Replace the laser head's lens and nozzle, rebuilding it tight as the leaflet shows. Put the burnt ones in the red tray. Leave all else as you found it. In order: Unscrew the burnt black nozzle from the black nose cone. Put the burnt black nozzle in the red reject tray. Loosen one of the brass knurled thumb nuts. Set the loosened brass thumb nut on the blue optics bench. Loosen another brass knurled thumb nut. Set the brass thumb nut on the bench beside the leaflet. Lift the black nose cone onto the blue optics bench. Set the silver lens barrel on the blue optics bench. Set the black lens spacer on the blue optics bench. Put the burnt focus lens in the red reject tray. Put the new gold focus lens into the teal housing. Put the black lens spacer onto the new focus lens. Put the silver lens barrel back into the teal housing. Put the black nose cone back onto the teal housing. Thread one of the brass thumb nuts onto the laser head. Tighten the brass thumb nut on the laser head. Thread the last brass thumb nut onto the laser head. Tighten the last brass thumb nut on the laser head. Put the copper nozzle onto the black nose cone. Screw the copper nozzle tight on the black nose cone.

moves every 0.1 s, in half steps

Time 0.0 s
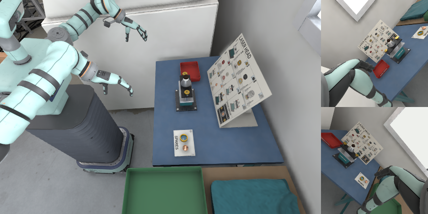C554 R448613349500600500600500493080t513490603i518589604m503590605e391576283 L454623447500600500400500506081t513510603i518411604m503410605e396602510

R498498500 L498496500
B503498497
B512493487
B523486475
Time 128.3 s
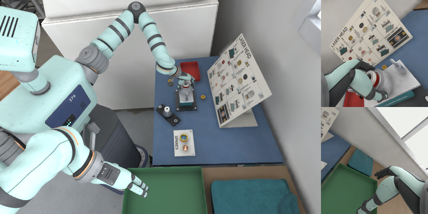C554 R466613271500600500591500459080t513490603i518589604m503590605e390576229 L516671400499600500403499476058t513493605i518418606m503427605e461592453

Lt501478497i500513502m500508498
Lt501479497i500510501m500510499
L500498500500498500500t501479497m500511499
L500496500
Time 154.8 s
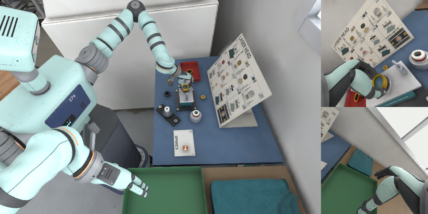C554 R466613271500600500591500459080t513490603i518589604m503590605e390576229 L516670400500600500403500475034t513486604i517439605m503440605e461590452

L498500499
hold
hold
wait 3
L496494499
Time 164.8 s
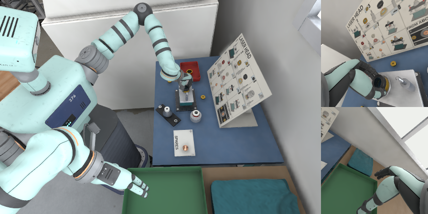C554 R466613271500600500591500459080t513490603i518589604m503590605e390576229 L517672401500600500424500435034t513488605i518442606m504441605e469590443

Li499509498m500504499
hold
hold
L498498499500498500500t500493499i500505499m500502499
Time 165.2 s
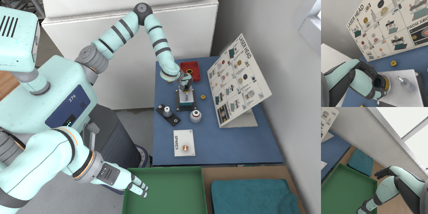C554 R466613271500600500591500459080t513490603i518589604m503590605e390576229 L516672401499600500425500434034t513488605i517441606m504441605e469590443

Lt500501500i500501500m501500500
Li500499500m500499500
L498496499t500501500i500498500m500498500
L498494499500498500500t500501500i500498500m500498500
L498492499t500502500i500497500m500497500
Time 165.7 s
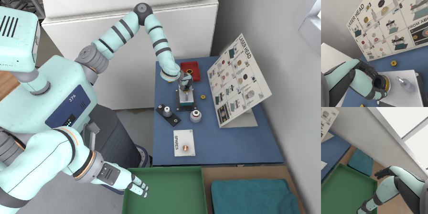C554 R466613271500600500591500459080t513490603i518589604m503590605e390576229 L516672401499600500426499433039t513490605i517439606m504439605e469590443

L498478499t500507500i500489500m500490500
L499462496501502498500t500511500i500485500m500485500
L503444482501508498500t500515500i500482500m500482500
L507436465500514500500t500515498i500484499m500482499
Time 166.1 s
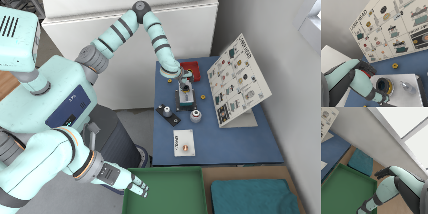C554 R466613271500600500591500459080t513490603i518589604m503590605e390576229 L517664399500600500424500435065t513501605i517424606m504425606e468587443

L515450442500520500500i500488498e515476467
L521472427500522500500t500503499i500494499m500493500
L521506427502522501500
L518540432500522500500
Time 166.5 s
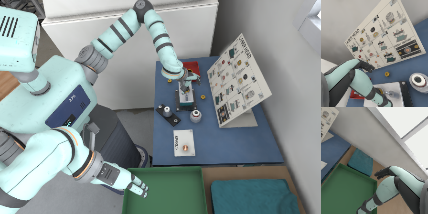C554 R466613271500600500591500459080t513490603i518589604m503590605e390576229 L521659385499600501415500448081t513510603i517412605m504412605e473584434

L516562440498522499500
L514570446498520499500
L510566453498518499500
L508554463499514498500
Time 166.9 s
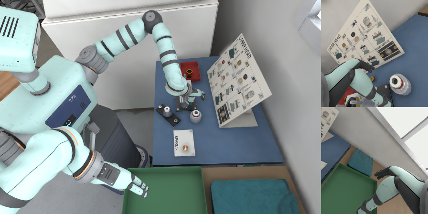C554 R466613271500600500591500459080t513490603i518589604m503590605e390576229 L525674372499600501408499461081t513510603i517412605m504412606e481591424

L505538472499510498500
L503524482498508499500
L501514490
L499506496
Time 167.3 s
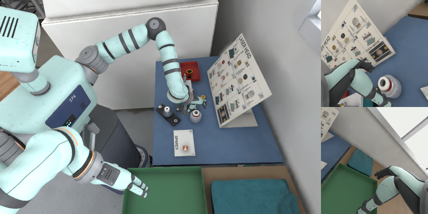C554 R466613271500600500591500459080t513490603i518589604m503590605e390576229 L526681368499600500406499467081t513510603i517412605m504412606e483596419

L498502499
L498500499
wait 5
L498498501
hold
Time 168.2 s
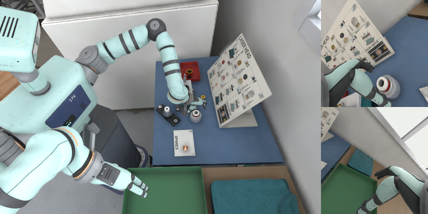C554 R466613271500600500591500459080t513490603i518589604m503590605e390576229 L526681367499600500406500466081t513510603i517412605m504412606e483596419

hold
L498496501
hold
L498498501500502500500t500493501i500504501m500502500
L500508500t500491501i500506501m500504500
L500518500501504498500m500504500
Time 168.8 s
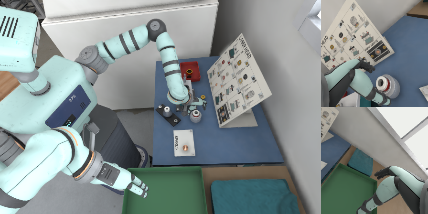C554 R466613271500600500591500459080t513490603i518589604m503590605e390576229 L527683368499600500405500468074t513503604i517417606m504414606e483597419

L498528499t500495500i500504500m500504500
L498534499500502500500t499495500i500503500m500504500
L499532502t499495500i500503500m500504500
L498528501t500494500i500503500m500504500
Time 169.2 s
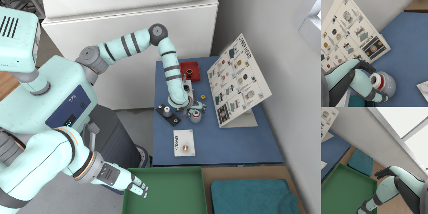C554 R466613271500600500591500459080t513490603i518589604m503590605e390576229 L527691368500600500405500469064t512497604i517421606m504419605e485601418

L498522499t500495500i500503500m500504500
L498514501t501500500i500503500m500505500
L498504501t500501500i500503500m500505500
Li500503500m500505500
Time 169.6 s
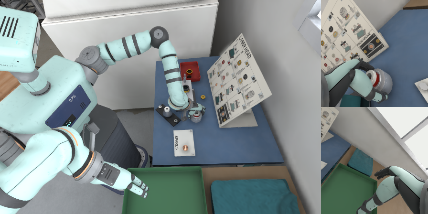C554 R466613271500600500591500459080t513490603i518589604m503590605e390576229 L527694368500600500405500469058t513495604i517425606m504425605e485604417

Li500503500m500505500
L498498499500498500500i501503500m500505500
Li501503500m499500500
Li500504500m500499500
Lt500496501i500501500m500501500
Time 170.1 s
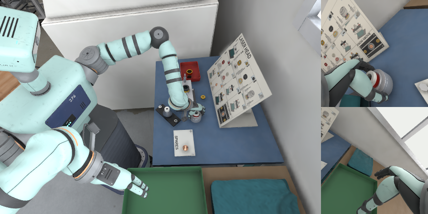C554 R466613271500600500591500459080t513490603i518589604m503590605e390576229 L527694368500600500405500468057t513497604i518428606m503427606e485604416

L498496501500498500500t501487500i499506500m500505499
Lt501478498i499511499m500508498
Lt501477497i499514499m500508499
L498496499t501478497i500515499m500509499
L498494499t501478497
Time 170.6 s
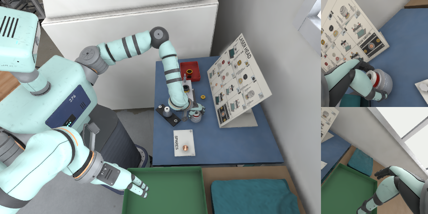C554 R466613271500600500591500459080t513490603i518589604m503590605e390576229 L527694368499600500405500467053t513493605i518428606m503429605e485604416

hold
L498490499
L498486499
L498480501
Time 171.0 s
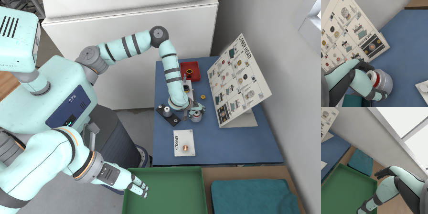C554 R466613271500600500591500459080t513490603i518589604m503590605e390576229 L527692368500600500405500467052t513493605i518428606m503429605e485603416

L498468501
L498454501
L497430505
L494410509500502500500
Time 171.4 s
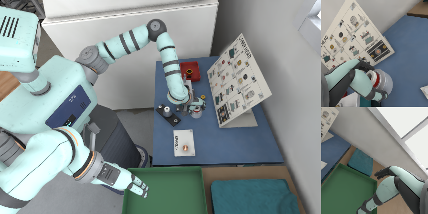C554 R466613271500600500591500459080t513490603i518589604m503590605e390576229 L527680368500600500405500468052t513493605i518428606m503429605e483597420

L492402514
L491400520500502500500
L489400528502502501500
L486406538502504501500
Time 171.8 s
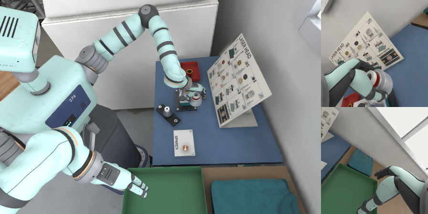C554 R466613271500600500591500459080t513490603i518589604m503590605e390576229 L525659373500600500405500470052t513493605i518428606m503429605e477586429

L479428555500504500500
L473452570500504500500
L470482581502504501500t500478497m501509499
L470508583501504502500
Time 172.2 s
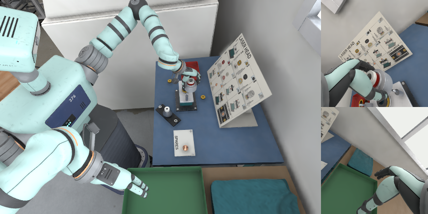C554 R466613271500600500591500459080t513490603i518589604m503590605e390576229 L519652389500600500404500473052t513494605i518428606m503429606e465584444

L474530568499504502500
L481542549500504500500
L488536530
L491524518
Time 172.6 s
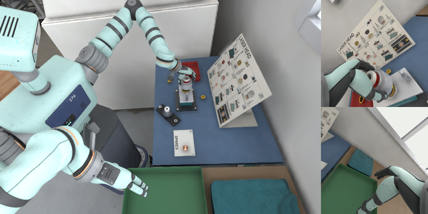C554 R466613271500600500591500459080t513490603i518589604m503590605e390576229 L516661399500600500403500475053t512494605i518429606m504429606e458588453

L493512511
L495506505
L495502503
hold
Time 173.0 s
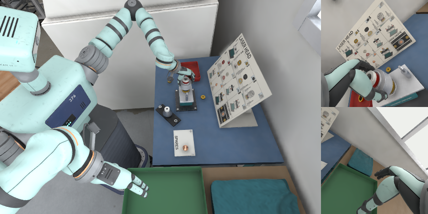C554 R466613271500600500591500459080t513490603i518589604m503590605e390576229 L515663400500600500403500475053t512494605i518429606m504429606e458589454

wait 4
L497496497
hold
hold
L498494499
hold
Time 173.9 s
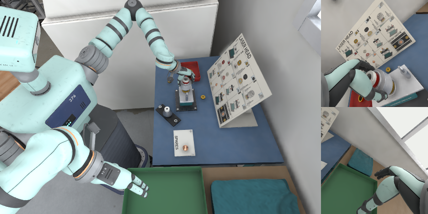C554 R466613271500600500591500459080t513490603i518589604m503590605e390576229 L515663400500600500403500475053t512494605i518429606m504429606e458589454

Lt502478497
L498498499
L498500499
L498504499
L498506499
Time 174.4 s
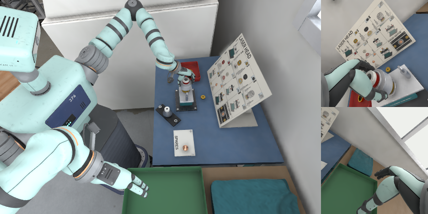C554 R466613271500600500591500459080t513490603i518589604m503590605e390576229 L516664400500600500403500475053t513494605i518429606m504429606e458589454

L498508499
L496510499
L496512499
L496514499
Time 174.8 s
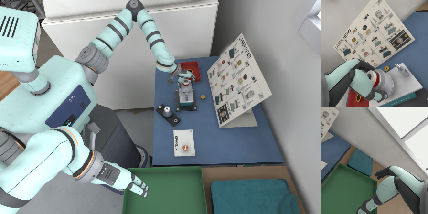C554 R466613271500600500591500459080t513490603i518589604m503590605e390576229 L516667400500600500403500475053t513494605i518429606m504429606e459590453

L498512499
L498508499500502500500
L498504499
L496502499
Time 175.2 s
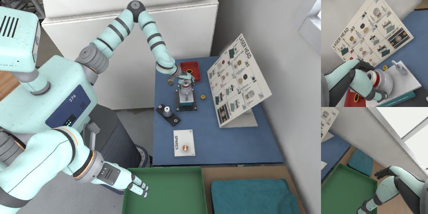C554 R466613271500600500591500459080t513490603i518589604m503590605e390576229 L516670400500600500403500476053t513494605i518429606m504429606e461591452

L496502499
L498502499
hold
hold
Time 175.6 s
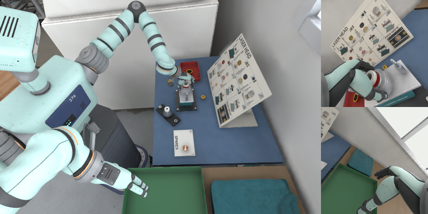C554 R466613271500600500591500459080t513490603i518589604m503590605e390576229 L516671400500600500403500476053t513494604i518429606m504429606e461591452

hold
Lt501489499i499507499m500504499
L496496499500498500500t500501500i500501500m500501500
Li500499500m500499500
Lt500501500i500498500m500498500
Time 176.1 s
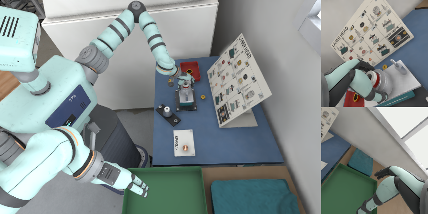C554 R466613271500600500591500459080t513490603i518589604m503590605e390576229 L516671400500600500403500475056t512496604i518427606m504428606e461591452

L498494499500498500500t500501500i500498500m500498500
L498490499t500502500i500497500m500497500
L498474499t500507500i500494500m500493500e496488499
L496458499t500505500
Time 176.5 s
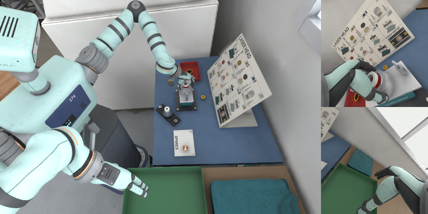C554 R466613271500600500591500459080t513490603i518589604m503590605e390576229 L516669400499600500403500474063t512499604i518423606m503424606e461590452

L496442499501498498500
L493434496500494500500
L480444482500486500500
L461464467502478501500
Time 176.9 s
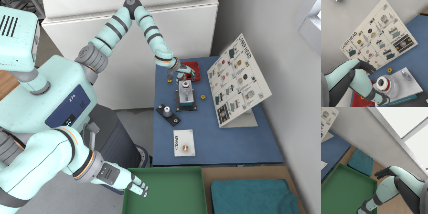C554 R466613271500600500591500459080t513490603i518589604m503590605e390576229 L514657398500600500405500469069t512502604i518420606m503420606e458587453

L443490448502470501500
L430516434500466500500
L428542436500468500500
L434562443502474501500e571502403
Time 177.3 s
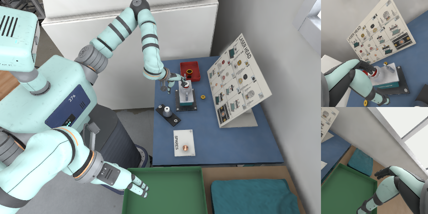C554 R466613271500600500591500459080t513490603i518589604m503590605e390576229 L500660386500600500415500448069t512502604i518420606m504420606e469585440

L442566452500480500500
L451560458499486502500
L463544469499492502500
L476528481
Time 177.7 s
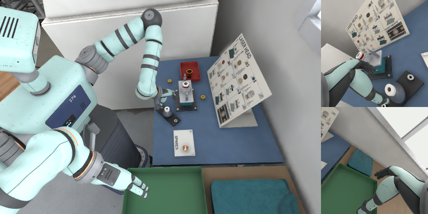C554 R466613271500600500591500459080t513490603i518589604m503590605e390576229 L490673377500600501421501438069t512502604i518420606m504420606e480589423

L484514490
L491508496500498500500
hold
L498500499
